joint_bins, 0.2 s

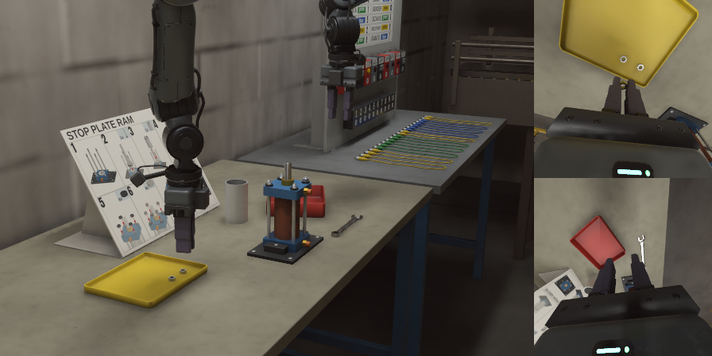R joints 52 67 -86 121 -69 -28 48, 304 -312 255, 0 0 -100, -100 1 0, 30. L joints 66 32 -128 78 -36 -11 -26, 397 264 80, 0 0 -100, 27 -96 0, 12. Torso joints 713. Base. Camera -311 1336 564, 43 -86 -26, -89 -45 1

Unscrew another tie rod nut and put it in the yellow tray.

128 128 128 128 128 128 128 81 113 130 141 98 129 141 40 22 127 128 128 128
